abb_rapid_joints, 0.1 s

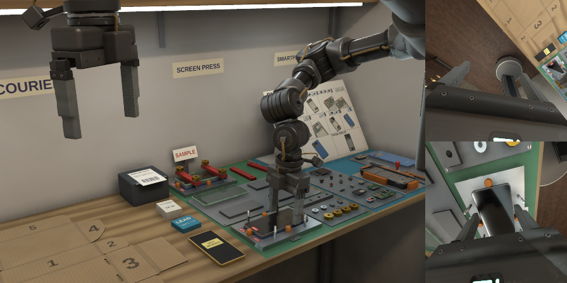R joints 74 27 -107 110 -69 -24 110, 423 -173 887, 5 3 -100, -87 49 -2, 76. L joints 137 38 -133 99 -75 33 141, 516 366 1258, 0 0 -100, 0 -100 0, 110. Torso joints 865. Base. Camera 133 802 1391, 43 -85 -29, -90 -44 -3
T_ROB_R: MoveAbsJ [74.5,26.9,-107.5,109.8,-68.6,-23.7,110.0], vmax, fine, tool0;
T_ROB_R: g_MoveTo 76.5;
T_ROB_L: MoveAbsJ [137.3,38.3,-133.1,98.9,-74.9,33.3,141.2], vmax, fine, tool0;
T_ROB_L: g_MoveTo 110.0;
Set_torso [864.8];
Set_base [0.0,0.0,0.0];

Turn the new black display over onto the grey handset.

T_ROB_R: g_MoveTo 83.4;
